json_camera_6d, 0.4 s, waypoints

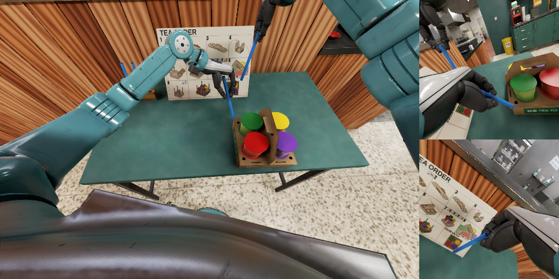R 170 -355 474, -9 47 88, 2 -88 47, 6, tips 15 35 125, 24 57 126, 6 55 125. L 66 -171 524, 28 69 67, -88 47 -11, 6, tips 15 -36 125, 24 -57 126, 7 -56 125. Base. Camera 534, 0 -51 -86
{"right": {"position": [0.170, -0.355, 0.474], "rotation": [-0.996, -0.064, -0.068, 0.024, -0.882, 0.471], "gripper": 0.006, "thumb": [0.015, 0.035, 0.125], "index": [0.024, 0.057, 0.126], "middle": [0.006, 0.055, 0.125]}, "left": {"position": [0.066, -0.171, 0.524], "rotation": [0.389, 0.552, -0.737, -0.877, 0.468, -0.112], "gripper": 0.006, "thumb": [0.015, -0.036, 0.125], "index": [0.024, -0.057, 0.126], "middle": [0.007, -0.056, 0.125]}, "base": [0.000, 0.000, 0.000]}

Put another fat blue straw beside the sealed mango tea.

{"right": {"position": [0.170, -0.355, 0.474], "rotation": [-0.996, -0.064, -0.068, 0.024, -0.882, 0.471], "gripper": 0.003, "thumb": [0.015, 0.037, 0.124], "index": [0.023, 0.055, 0.125], "middle": [0.006, 0.055, 0.125]}, "left": {"position": [0.089, -0.157, 0.522], "rotation": [0.389, 0.547, -0.741, -0.877, 0.465, -0.117], "gripper": 0.003, "thumb": [0.016, -0.038, 0.124], "index": [0.023, -0.056, 0.125], "middle": [0.007, -0.056, 0.125]}, "base": [0.000, 0.000, 0.000]}
